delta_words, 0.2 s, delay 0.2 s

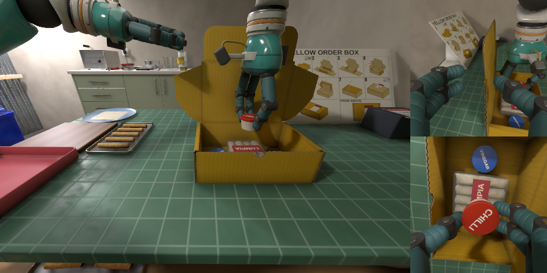R 98 108 310, 0 100 1, -18 -1 98, 30, tips 0 -24 145, 12 25 146, -12 23 146. L -59 -39 387, 95 21 23, 21 14 -97, 35, tips 0 27 145, 12 -25 146, -12 -26 146. Base. Head 0 26. Camera 220, 0 43 90, 100 0 0

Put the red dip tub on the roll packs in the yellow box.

R right 1 down 11 tipaway 0 close 15t500513496i500488497m500490497 L right 0 open 1t500500500i500500500m500500500 B500500500 E501500
